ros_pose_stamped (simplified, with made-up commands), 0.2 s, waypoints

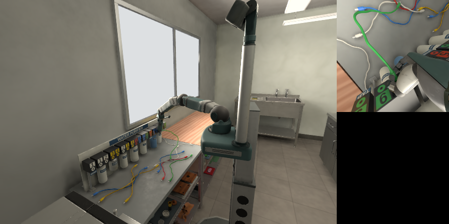R 659 -415 173, 25 -69 -68, 1 70 -71, 0, tips 19 37 105, 18 59 107, 7 44 63. Base. Camera -2 1002 768, 36 -90 -25, -93 -37 -4
pose: {position: {x: 0.6593, y: -0.4152, z: 0.1730}, orientation: {x: -0.044, y: 0.915, z: -0.383, w: 0.118}}
gripper: {position: 0.0000}
thumb: {thumb_x: 0.0192, thumb_y: 0.0369, thumb_z: 0.1048}
index: {index_x: 0.0183, index_y: 0.0588, index_z: 0.1074}
middle: {middle_x: 0.0066, middle_y: 0.0445, middle_z: 0.0628}
base: {forward: 0.0000, left: 0.0000, turn_left: 0.000}

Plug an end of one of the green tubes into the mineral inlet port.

pose: {position: {x: 0.6557, y: -0.4132, z: 0.1738}, orientation: {x: -0.042, y: 0.916, z: -0.382, w: 0.116}}
thumb: {thumb_x: 0.0202, thumb_y: 0.0556, thumb_z: 0.0930}
index: {index_x: 0.0229, index_y: 0.0383, index_z: 0.0945}
middle: {middle_x: 0.0066, middle_y: 0.0446, middle_z: 0.0628}
base: {forward: -0.0001, left: 0.0000, turn_left: 0.000}
